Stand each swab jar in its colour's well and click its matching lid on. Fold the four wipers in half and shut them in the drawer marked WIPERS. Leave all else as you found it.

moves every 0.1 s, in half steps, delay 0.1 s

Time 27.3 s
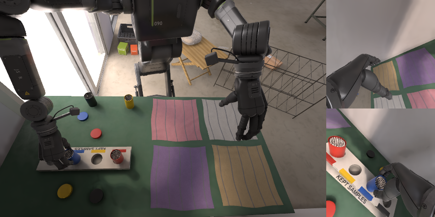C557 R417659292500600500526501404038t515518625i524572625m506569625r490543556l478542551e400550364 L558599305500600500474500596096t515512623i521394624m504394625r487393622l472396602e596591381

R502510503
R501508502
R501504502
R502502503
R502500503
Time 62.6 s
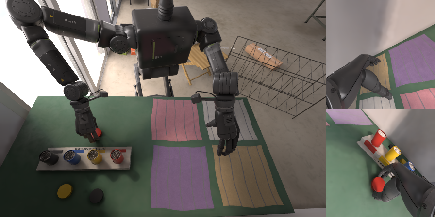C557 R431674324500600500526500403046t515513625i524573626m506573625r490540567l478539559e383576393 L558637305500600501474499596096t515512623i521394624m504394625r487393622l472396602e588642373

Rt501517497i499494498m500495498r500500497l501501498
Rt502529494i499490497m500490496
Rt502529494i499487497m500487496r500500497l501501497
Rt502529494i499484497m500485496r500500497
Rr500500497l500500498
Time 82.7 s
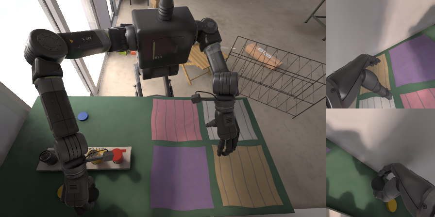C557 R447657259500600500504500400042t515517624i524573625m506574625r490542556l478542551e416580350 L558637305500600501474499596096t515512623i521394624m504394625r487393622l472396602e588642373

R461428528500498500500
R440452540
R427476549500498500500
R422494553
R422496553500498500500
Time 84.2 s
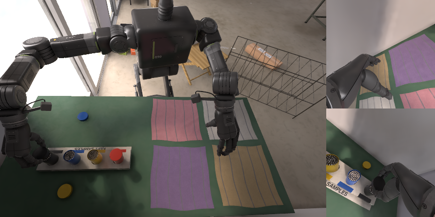C557 R397646291500600499509499400041t515518624i524573625m507574625r489543556l478542551e377612390 L557637305500600501474499596096t515512623i521394624m504394625r487393622l472396602e588642374

R495526506
R498516504
R500506503
hold
hold
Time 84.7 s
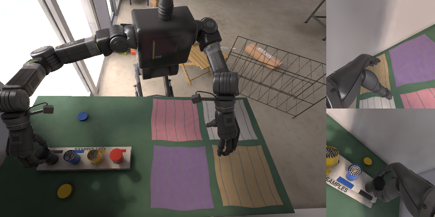C557 R396652292500600500509500400041t515518624i524573625m507574625r489543556l478542551e378622390 L558637305500600501474499596096t515512623i521394624m504394625r487393622l472396602e588641374

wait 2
Rt505540486m499479492
hold
R501496504
hold
R502496503
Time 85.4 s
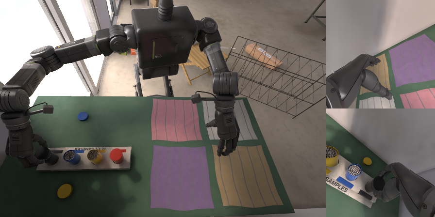C557 R395652292500600499509499400041t516518624i524573625m507574625r489543556l478542551e378622390 L558637305500600501474499596096t515512623i521394624m504394625r487393622l472396602e588641374

hold
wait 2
R501498502
R501500502
R501502502
R501504502
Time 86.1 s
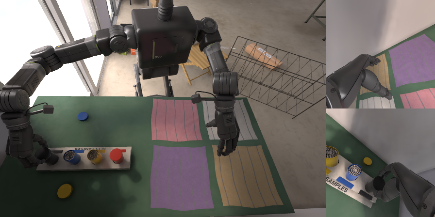C557 R396652292500600500509500400041t516518624i524573625m507574625r489543556l478542551e378622390 L558637305500600501474499596096t515512623i521394624m504394625r487393622l472396602e588641374

R501506502
R501508502
R501508502
R502508503
R502508503
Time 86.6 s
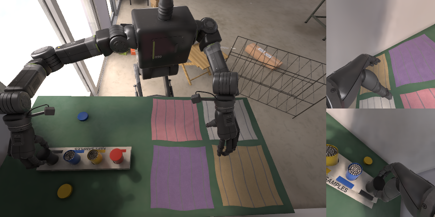C557 R395654291500600499509500400041t516518624i524573625m507574625r489543556l478542551e378623390 L558637305500600501474499596096t515512623i521394624m504394625r487393622l472396602e588641374

R502506503
R500504503
hold
R501500502
hold
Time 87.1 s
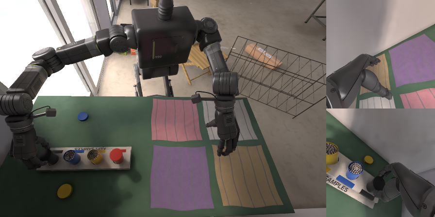C557 R395656292500600500509500400041t516518624i524573625m507574625r489543556l478542551e378625391 L558637305500600501474499596096t515512623i521394624m504394625r487393622l472396602e588641374

hold
hold
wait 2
R502500503
R502502503
R501504504
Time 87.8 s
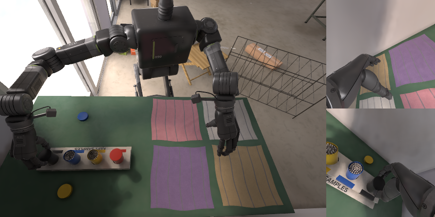C557 R396656291500600499509500400041t516518624i524573625m507574625r489543556l478542551e378625391 L558637305500600501474499596096t515512623i521394624m504394625r487393622l472396602e588641374

R500508503
R500512503
R502514503
R501518504t502540486m499480493
R500522503
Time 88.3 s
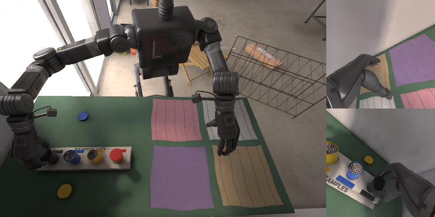C557 R396657291500600498509498400041t516517624i524573625m507573625r489543556l478542551e378626391 L558637306500600500474499596096t515512623i521394624m504394625r487393622l472396602e588641374

R500522503
R500524503
hold
R501526504
hold
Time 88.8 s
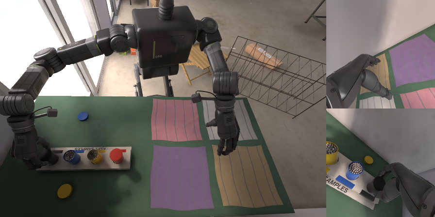C557 R396657291500600498509498400041t515517624i524572625m507573624r489543556l478542551e378626391 L558637306500600500474500596096t515512623i521394624m504394625r487393622l472396602e588641374

R501526504504500499500
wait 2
R500522503
R500520503
R501516504
R501512504
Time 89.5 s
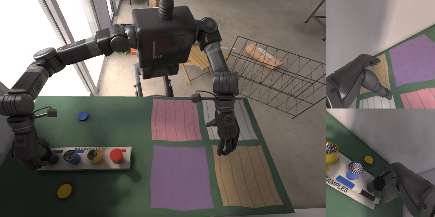C557 R396657291500600498509498400041t515517624i524572625m507573624r489543556l478542551e378626391 L558637306500600500474500596096t515512623i521394624m504394625r487393622l472396602e588641374

R501506504
R501498504
R501488504
R501480504
R502474503t504537488i498482495m499482494
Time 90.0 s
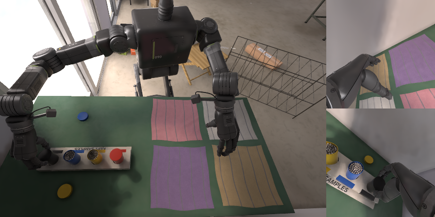C557 R395656291500600500509500400041t515517624i524572625m507573625r489543556l478542551e378625391 L557637305500600501474499596096t515512623i521394624m504394625r487393622l472396602e588641373

R503474505t503534490i498484496m499484495r500501499l500500499
R502480503t502529493i498487497m499486496
R502484503
R500488503
hold
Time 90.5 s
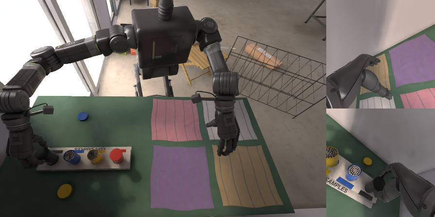C557 R396652292500600500509500400042t515517624i523573625m506574625r490544555l478542550e378622390 L558637305500600500474499596096t515512623i521394624m504394625r487393622l472396602e588641374

R500494503
R502496503
hold
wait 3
R503498500
R503500500
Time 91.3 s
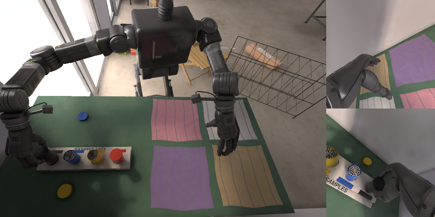C557 R396651292500600500509500400042t515517624i523573625m506574625r490544555l478542550e378622390 L558637305500600501474499596096t515512623i521394624m504394625r487393622l472396602e588641374

R503502500
R503506500
R501508502
R502510503
R502512503
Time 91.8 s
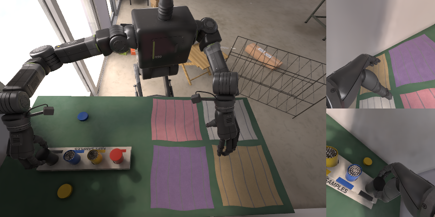C557 R396653291500600500509500400042t515517624i523573625m506574625r490544555l478542550e378622390 L558637305500600501474499596096t515512623i521394624m504394625r487393622l472396602e588641374

R502510503
R500508503
R501506502
R502506503
R502502503
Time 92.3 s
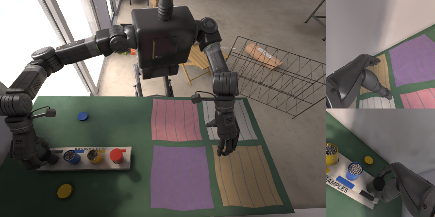C557 R396656291500600500509500400042t515517624i523573625m506574625r490544555l478542550e378624390 L558637305500600501474499596096t515512623i521394624m504394625r487393622l472396602e588641374

R502502503
hold
hold
Rt500515498i499493499m500493498
Rt501500500i500499500m500499500
Rt500499500i500501500m500501500
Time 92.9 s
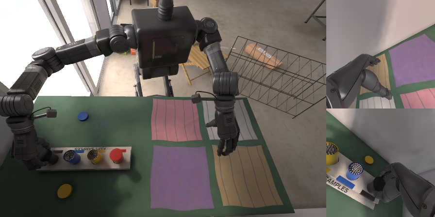C557 R396657291500600500509500400043t515516624i523573625m506574625r490544555l478542550e378624390 L558637305500600501474499596096t515512623i521394624m504394625r487393622l472396602e588641374

Rt500499500i500502500m500502500
Rt500499500i500503500m500503500
Rt500499500i500503500m500503500
Rt500494500i500508500m500508500r500498504l501499503
Rt500491500i500512500m500511500r500499503
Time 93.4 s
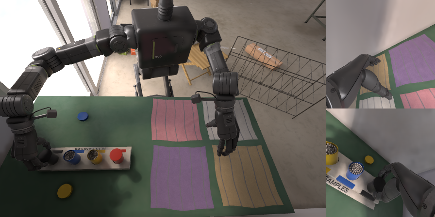C557 R396657291500600500509500400050t515513624i523577625m506578625r490543555l478542550e378624390 L558637305500600501474499596096t515512623i521394624m504394625r487393622l472396602e588641374

Rm501509500r500498506l501498506
Rt500497500r500499504l500499503
Rr500500504
Rr500500502l500500502
Rr500500502
Rr500500502
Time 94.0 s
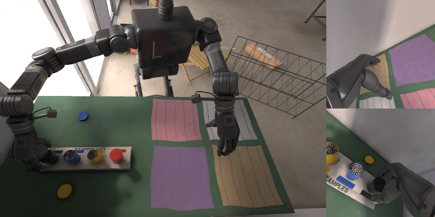C557 R396657291500600500509500400068t515505625i523588625m506588625r490541563l478540557e378624390 L558637305500600501474499596096t515512623i521394624m504394625r487393622l472396602e588641374

Rr500500502l501500502
hold
Rr500499501
R500496503
R500490503
R502484503l500499500
R502470503
R504460502
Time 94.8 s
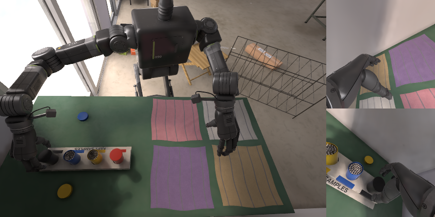C557 R396656291500600500509500400068t515505625i523588625m506588625r490540566l479539559e378624390 L558637305500600501474499596096t515512623i521394624m504394625r487393622l472396602e588641374

R507446495e492424496
R511440487500502500500e495368496
R521452470e513330483
R533470457500504500500e537342462
R547488442500504500500
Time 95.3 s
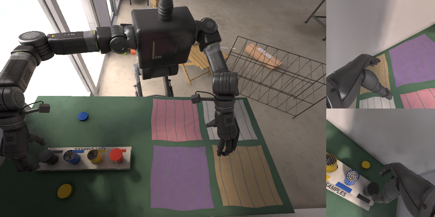C557 R397645288500600500508500400068t515505625i523588625m506588625r490540566l478539559e378601389 L558637305500600500474499596096t515512623i521394624m504394625r487393622l472396602e588642373

R552494431
R556498423497504500500
R556500423497504500500
R551514434497504500500
R538542450
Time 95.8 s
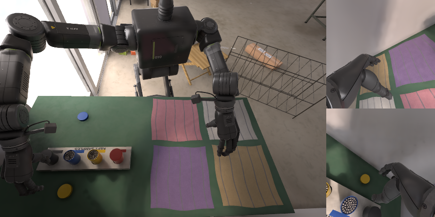C557 R410644271500600500505500400068t515505625i523588625m506588625r490540566l478539559e393581371 L558637305500600501474499596096t515512623i521394624m504394625r487393622l472396602e588642373

R525568470
R511584487500502500500e523522467
R502584499e517520476
R500578503
R501566504
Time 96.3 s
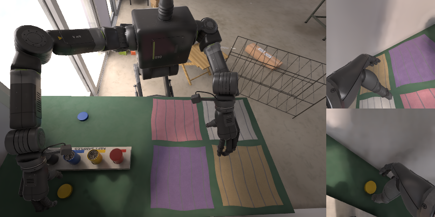C557 R416660263500600500504500400068t515505625i523588625m506588625r490540566l478539559e401584359 L558637305500600500474499596096t515512623i521394624m504394625r487393622l472396602e588641373

R502552503
R501538504
R500524503
R501510502
hold
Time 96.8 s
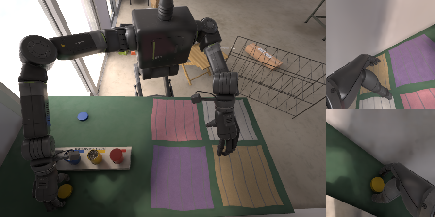C557 R416673263500600500503500400068t515505625i523588625m506588625r490540566l478539559e403589356 L558637305500600501474499596096t515512623i521394624m504394625r487393622l472396602e588642373

R502498503
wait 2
Rt500504500i500495500m500495500
hold
Rt500504500i500495500m500495500
Rt500504500i500495500m500495500
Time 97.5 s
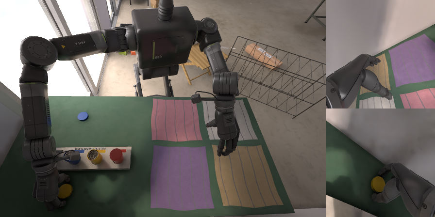C557 R416674263500600500503500400061t515508625i523584625m506584625r490540566l478539559e403589356 L558637305500600501474499596096t515512623i521394624m504394625r487393622l472396602e588642373

Rt500504500i500495500m500495500
Rt500504500i500495500m500495500
Rt500504500i500495500m500495500
Rt500504500i500495500m500495500
Rt500504500i500495500m500495500
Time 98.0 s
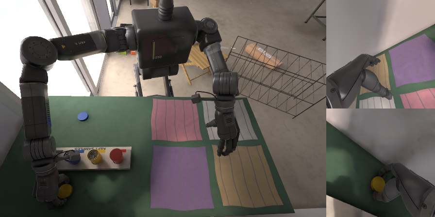C557 R416674263500600500503500400048t515514625i523577625m506577625r490540566l478539559e403589356 L558637305500600501474499596096t515512623i521394624m504394625r487393622l472396602e588642373

Rt500501500i501500500m499500500
Rt501515498i500495499m500495498r500500499l501501499
Rt503530493i499487497m500488496r500500497l501501498
Rt504540487i498481495m500482493l501500497
Rt503538488i497481495m499482494r500500497l501500497
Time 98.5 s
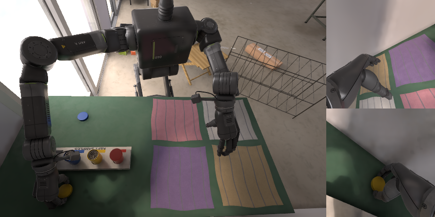C557 R416674263500600500503500400043t515517624i524574625m506575625r490540565l479539558e403589356 L558637305500600501474499596096t515512623i521394624m504394625r487393622l472396602e588642373

Rt503539487i497478494m499479493r500500497
Rr500500497l500500498
Rr500500497l500500498
hold
Rr500501497l500501498
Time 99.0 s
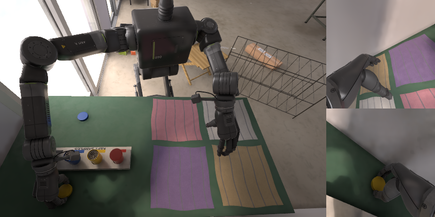C557 R416674263500600500503500400041t515517624i524573625m506573625r490540560l479539554e403589356 L558637305500600501474499596096t515512623i521394624m504394625r487393622l472396602e588642373

hold
R501490502
R501482502m500481494r500501499l500501499
R502464503
R502450503
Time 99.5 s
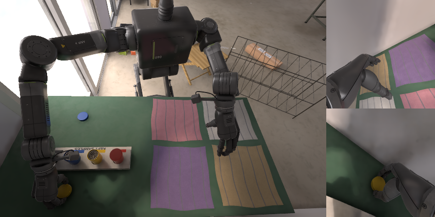C557 R415672263500600500503500400041t515517624i524573625m506573625r490541557l478541552e403589356 L558637305500600501474499596096t515512623i521394624m504394625r487393622l472396602e588642373

R502430503t504540486r499501499l500501499
R502418503
R505408507
R509408513
R523422533500496500500
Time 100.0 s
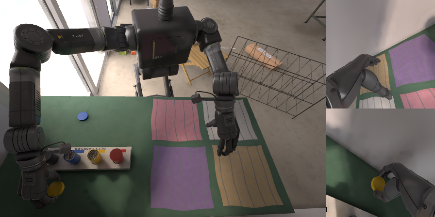C557 R416654263500600500503500400041t515517624i524573625m506574625r490542556l478542551e400583361 L558637305500600501474499596096t515512623i521394624m504394625r487393622l472396602e588642373

R540444553
R554468569500494500500e487458544
R561486575500494500500
R562498576500494500500
R561500575500494500500
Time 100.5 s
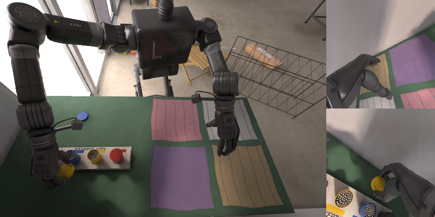C557 R427645277500600499508499400041t515517624i524573625m506574625r489542556l478542551e397573371 L558637305500600501474499596096t515512623i521394624m504394625r487393622l472396602e588642373

R561498575503494500500
R557500570503494500500
R543514553500496500500
R526530533
R510532515
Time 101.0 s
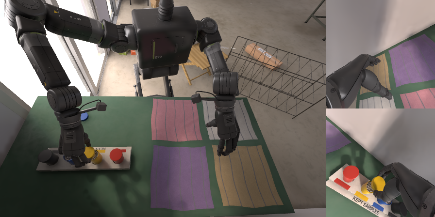C557 R440647293500600499512499401041t515517624i524573625m506574625r489542556l478542551e397566377 L558637305500600501474499596096t515512623i521394624m504394625r487393622l472396602e588641373

R502524506
R501510502502498499500
hold
R502496503500500500500
hold
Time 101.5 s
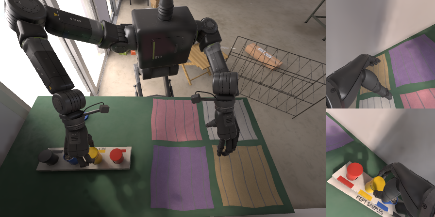C557 R441651293500600500513500401041t515517624i524573625m506574625r489542556l478542551e397567376 L558637305500600501474499596096t515512623i521394624m504394625r487393622l472396602e588641373

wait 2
R501498502
R501500502
R501500502
R501502502
R501504502
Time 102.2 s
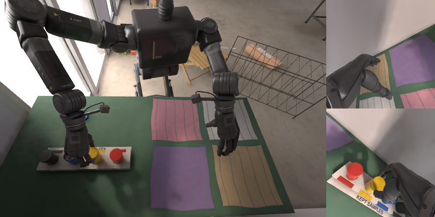C557 R441652293500600500512500401041t515517624i524573625m506574625r489542556l478542551e397567376 L558637305500600501474499596096t515512623i521394624m504394625r487393622l472396602e588642373

R500506503
R500508503
R501510504t505540486i497479494m500480493r500501500e505500494
R502510503
R502508503
